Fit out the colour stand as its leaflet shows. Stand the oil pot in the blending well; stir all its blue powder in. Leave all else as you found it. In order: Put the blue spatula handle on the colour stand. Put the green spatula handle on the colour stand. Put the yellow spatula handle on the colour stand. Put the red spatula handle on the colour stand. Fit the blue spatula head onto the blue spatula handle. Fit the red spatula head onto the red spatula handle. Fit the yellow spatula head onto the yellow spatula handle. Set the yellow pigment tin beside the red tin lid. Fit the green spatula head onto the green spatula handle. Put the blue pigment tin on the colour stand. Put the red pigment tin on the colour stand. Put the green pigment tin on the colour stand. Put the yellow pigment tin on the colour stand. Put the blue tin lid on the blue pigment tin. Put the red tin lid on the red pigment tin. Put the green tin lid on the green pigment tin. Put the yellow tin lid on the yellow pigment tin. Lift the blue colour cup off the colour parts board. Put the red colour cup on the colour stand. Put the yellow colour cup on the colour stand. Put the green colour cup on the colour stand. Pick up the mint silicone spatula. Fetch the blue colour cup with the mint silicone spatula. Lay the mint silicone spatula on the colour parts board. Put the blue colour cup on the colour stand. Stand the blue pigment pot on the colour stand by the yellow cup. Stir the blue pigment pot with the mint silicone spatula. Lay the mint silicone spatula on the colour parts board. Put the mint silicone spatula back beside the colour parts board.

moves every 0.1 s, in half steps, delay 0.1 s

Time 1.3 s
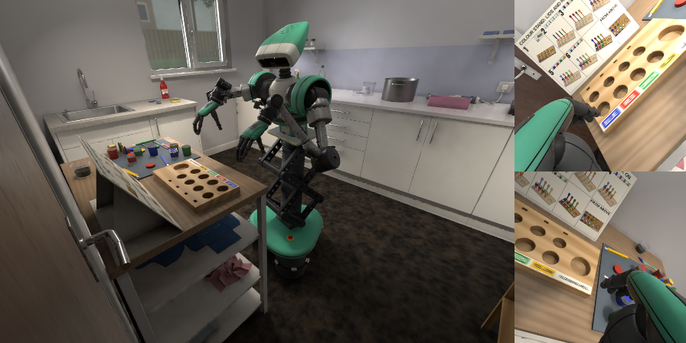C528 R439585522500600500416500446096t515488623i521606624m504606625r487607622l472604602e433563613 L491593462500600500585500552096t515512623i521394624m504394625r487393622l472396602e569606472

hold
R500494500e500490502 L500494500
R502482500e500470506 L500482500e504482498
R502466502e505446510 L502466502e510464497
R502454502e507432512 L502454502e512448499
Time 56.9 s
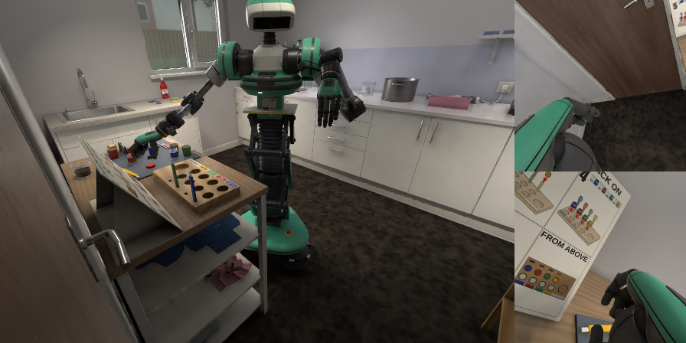C528 R372603476469595495417470452017t517525606i517569608m507544574r490540566l478540559e404560577 L556558455500600500523500597096t515512623i521394624m504394625r487393622l472396602e609564522

R438524532542466501500
R442528530542466503500
R450536527540466503500
R461542521536470502500
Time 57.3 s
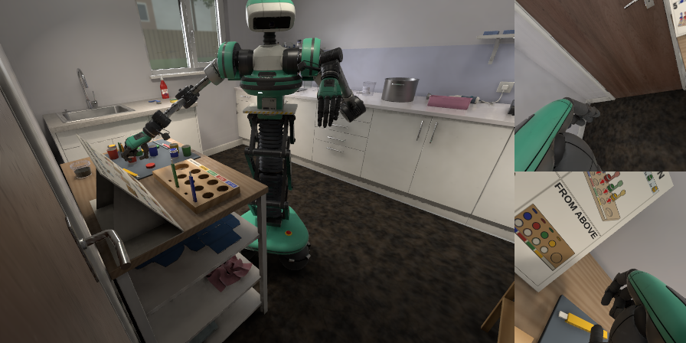C528 R360608483466593515433487427017t517525606i517569608m507544574r490540566l478540559e399553578 L556558455500600500523500597096t515512623i521394624m504394625r487393622l472396602e609564522

R475540514526478502500
R488532507516486501500
R496520504508492501500
R498510500504496500500
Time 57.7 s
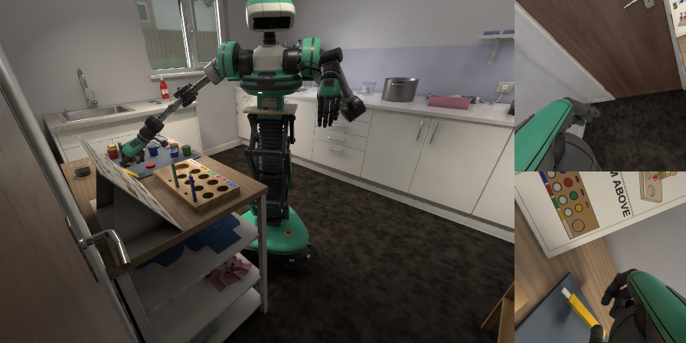C528 R355616485462589525444499417017t517525606i517569608m507544574r490540566l478540559e399553576 L556558455500600500523500597096t515512623i521394624m504394625r487393622l472396602e609564522

hold
R500502500502500500500
hold
hold
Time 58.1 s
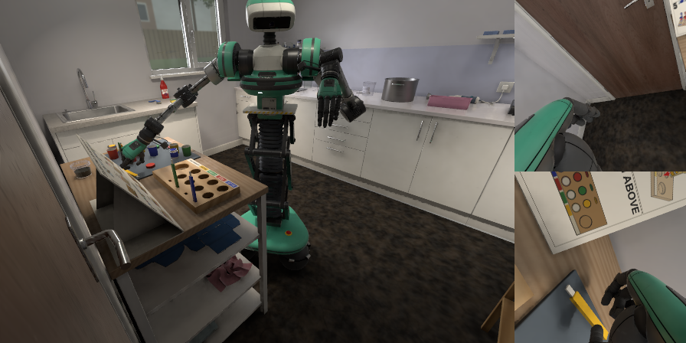C528 R355617485461588526445501417017t517525606i517569608m507544574r490540566l478540559e399554576 L556558455500600500523500597096t515512623i521394624m504394625r487393622l472396602e609564522

hold
R503502492
R505506484498502500500
R507512480498504500500
R505518484500504502500
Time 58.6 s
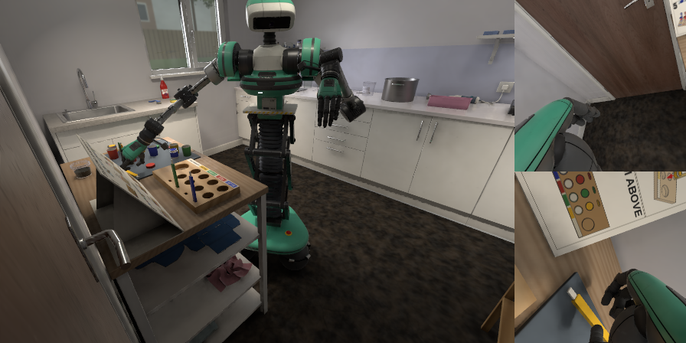C528 R355618483462589526444500417017t517525606i517569608m507544574r490540566l478540559e401555573 L556558455500600500523500597096t515512623i521394624m504394625r487393622l472396602e609564522

R505524488
R504526494
R502522498
R500518500498500500500
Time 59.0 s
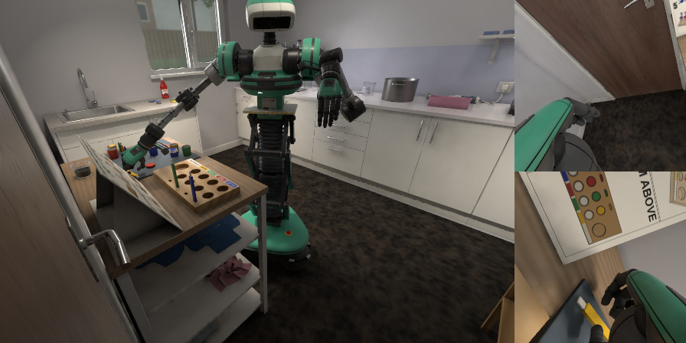C528 R356622481461588527443500418017t517525606i517569608m507544574r490540566l478540559e403558570 L556558455500600500523500597096t515512623i521394624m504394625r487393622l472396602e609564522

R500514500
R500510500
hold
hold
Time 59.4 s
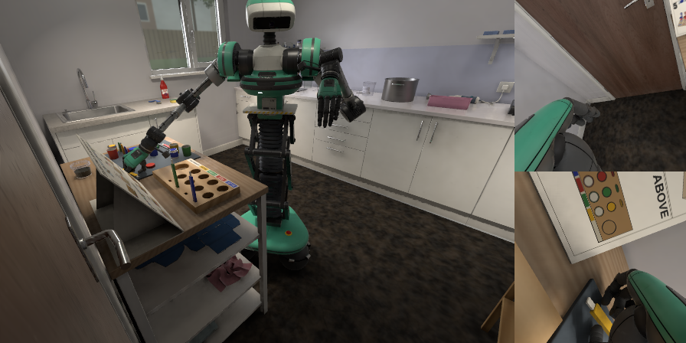C528 R356625481461588526443500418017t517525606i517569608m507544574r490540566l478540559e404559569 L556558455500600500523500597096t515512623i521394624m504394625r487393622l472396602e609564522

hold
R500502502
hold
R500502500
R500502498
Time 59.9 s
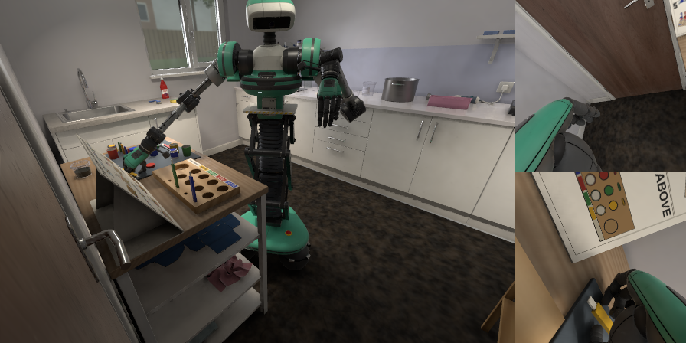C528 R356626481461588526443500418016t517525606i517569608m507544574r490540566l478540559e404559570 L556558455500600500523500597096t515512623i521394624m504394625r487393622l472396602e609564522

R500502500t500505500i500495500
hold
Ri501495500
Ri501495500
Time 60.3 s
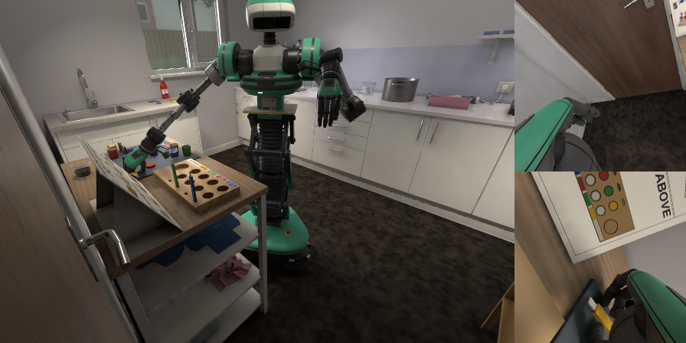C528 R356626481461588526443499418010t517529606i517565608m507544574r490540566l478540559e404559569 L556558455500600500523500597096t515512623i521394624m504394625r487393622l472396602e609564522

Ri501495500
Rt500501500i500495500
Rt500503500i500495500
Rt500504500i500495500
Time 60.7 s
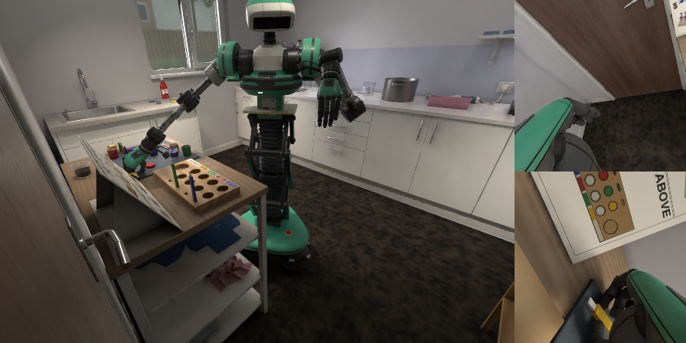C528 R356625481461588526443499418007t517531606i518561608m507544574r490540566l478540559e404559569 L556558455500600500523500597096t515512623i521394624m504394625r487393622l472396602e609564522

Ri501495500
R500504502t501503500i501495500
Rt501500500i501498499
Rt501502498i501496497m500500498r500500498l501500499
Rt501505497i501494496m500500497r500500497l501500497
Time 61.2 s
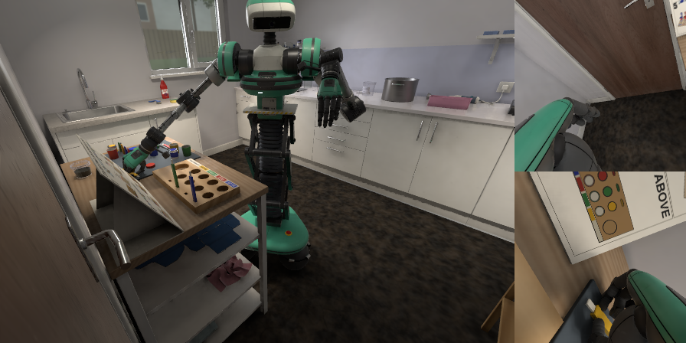C528 R356625481461588526443499418003t518533606i519559608m507544574r490540566l478540559e404559569 L556558455500600500523500597096t515512623i521394624m504394625r487393622l472396602e609564522

hold
R502504500t500506497i501493497m500500497r500500497
Rm500500497r500500497l500500498
Rm500500497l500500498
R500506502m500500497r500500497l500501498
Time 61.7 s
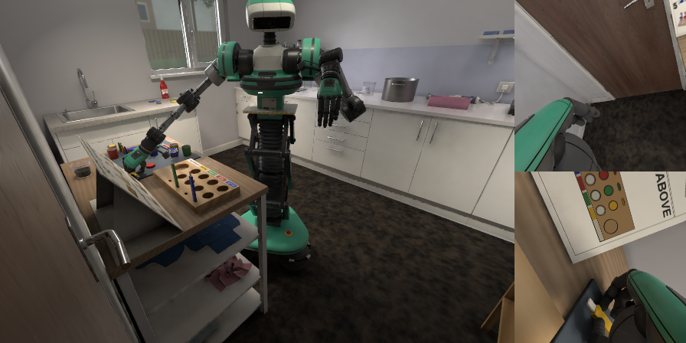C528 R356626481461588526443499418003t518534606i518559608m507544570r490540562l479540555e404559569 L556558455500600500523500597096t515512623i521394624m504394625r487393622l472396602e609564522

hold
Rm500500497r500501497l500501498
hold
Rm500500497r500501498l500501498
hold
R500504500m500501498r500501498l500501498
R500490500498504500500
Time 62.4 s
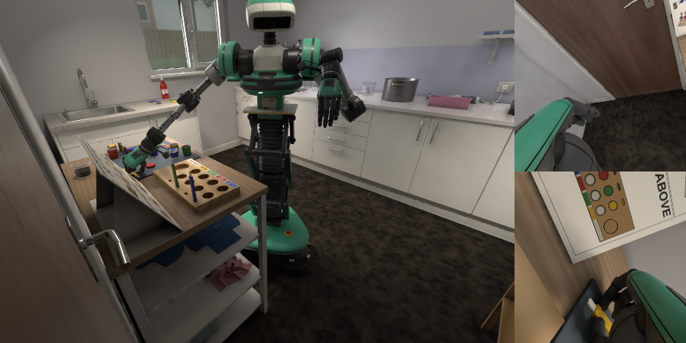C528 R356626481461588526443499418003t518534606i518559607m507544564r490541557l478542552e404559569 L556558455500600500523500597096t515512623i521394624m504394625r487393622l472396602e609564522

R502472502492508499500
R500452502478516499500t500505498m500500499r499502499
R502444502468524498500t500502499i501495498
R508440499462530499500i501496498m500500501r500501501l501499501
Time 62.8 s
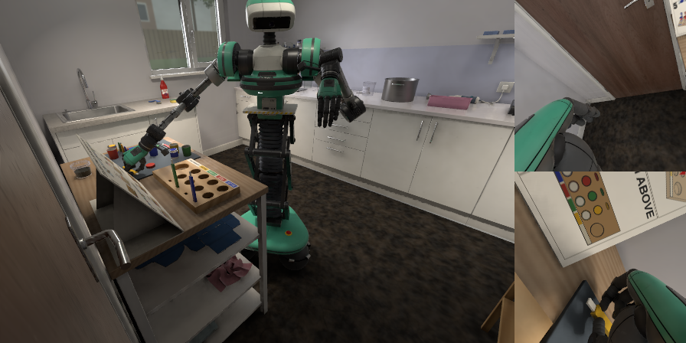C528 R356620481464591520437492423003t518534606i518559608m507545563r490543556l478542551e402558574 L556558455500600500523500597096t515512623i521394624m504394625r487393622l472396602e609564522

R514436497458534497500t500503499i501495498
R520438493456534497500t500504498m500500501r500500501
R523442490456534497500i501494497m500500499
R529446488458534499500t500505497r499500499l500501500
